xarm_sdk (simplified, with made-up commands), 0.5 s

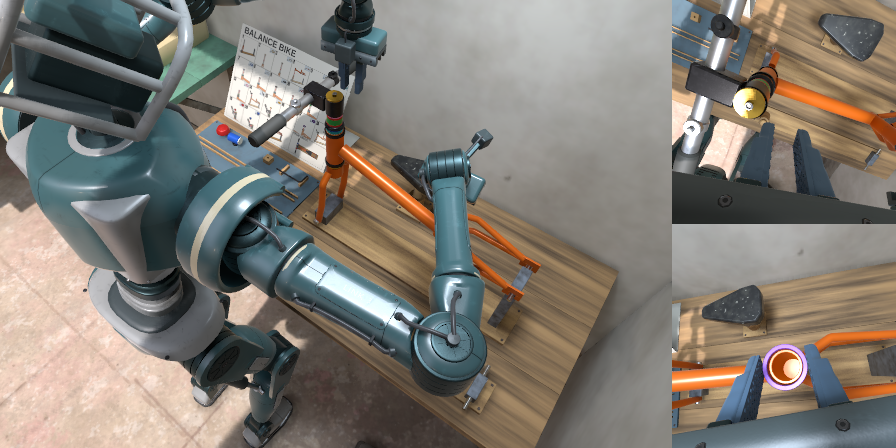R 448 -389 366, 58 6 -81, 6 -100 -2, 40. L 455 -132 492, 0 0 -100, 14 -99 0, 20. Base. Camera -185 -549 1106, 47 33 -82, 58 -81 0
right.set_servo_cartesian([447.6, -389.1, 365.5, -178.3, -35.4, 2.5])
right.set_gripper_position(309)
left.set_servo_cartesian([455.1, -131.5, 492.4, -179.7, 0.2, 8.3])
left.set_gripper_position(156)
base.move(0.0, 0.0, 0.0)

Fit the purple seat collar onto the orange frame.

right.set_servo_cartesian([447.6, -389.2, 357.0, -178.3, -35.4, 2.6])
right.set_gripper_position(263)
left.set_servo_cartesian([455.1, -131.3, 492.4, -179.7, 0.2, 8.3])
